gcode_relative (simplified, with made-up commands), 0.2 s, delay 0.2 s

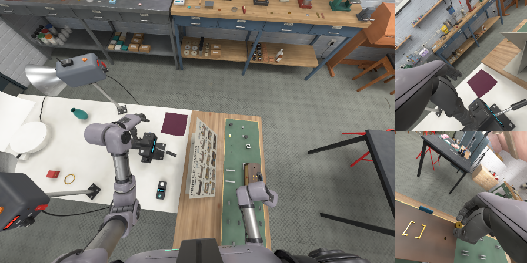R 140 -368 115, -2 1 -100, -37 -93 0, 17, tips 15 31 124, 22 63 124, 5 62 125, -12 43 56, -28 40 51. L 481 270 320, 0 0 -100, -94 34 0, 96, tips 15 12 123, 26 -105 124, 5 -106 125, -16 -106 122, -40 -102 103. Base. Head -3 69. Camera 216 -3 939, 36 -2 -93, -5 -100 0

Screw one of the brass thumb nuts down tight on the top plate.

T1 G91 G1 X-0.4 Y0.1 Z0.0 A-0.1 B0.1 C22.0 S23.2
T1 M100 (index) 0.3 0.9 0.0
T1 M100 (ring) -0.1 -1.0 3.9
T1 M100 (little) 0.2 -1.6 4.9
